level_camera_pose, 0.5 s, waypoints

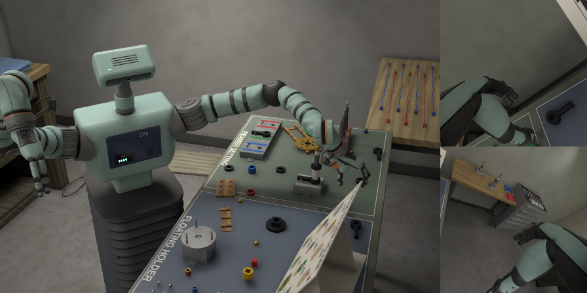R -411 585 924, 0 100 0, 43 0 -90, 81, tips 13 -10 103, 18 89 104, 3 90 105. L 384 882 1320, 1 100 6, -100 0 8, 52, tips 13 -7 104, 20 -72 105, 5 -72 105. Base. Camera 1952, -2 49 87, 100 3 0
R397646481500600500543500410081t500500500i500500500m500500500 L596720580501600506400500508052t500500500i500500500m500500500 B500500500

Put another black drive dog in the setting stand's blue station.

L604745580500600500413500549052
